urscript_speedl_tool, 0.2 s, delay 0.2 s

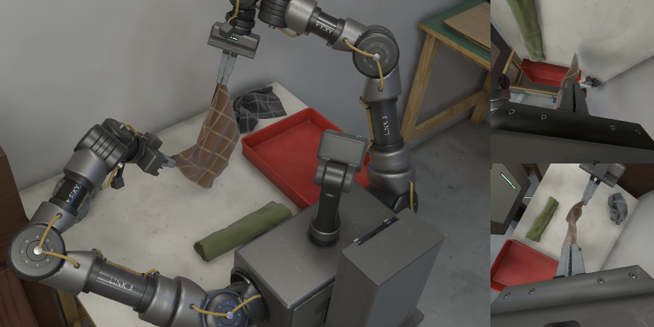R -25 843 1172, -26 92 -28, -96 -21 19, 2. L -151 1005 1054, 52 72 47, -63 -5 77, 2. Base. Camera 1212, 2 69 72, 100 -3 0

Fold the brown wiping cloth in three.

speedl(in_tool([-0.045, 0.009, 0.029, -0.24, 0.16, 0.58]), a=5) # right
rq_move(254) # right
speedl(in_tool([0.001, 0.045, -0.082, -0.06, 0.57, 0.05]), a=5) # left
rq_move(252) # left
set_base([0.000, 0.000, 0.00])
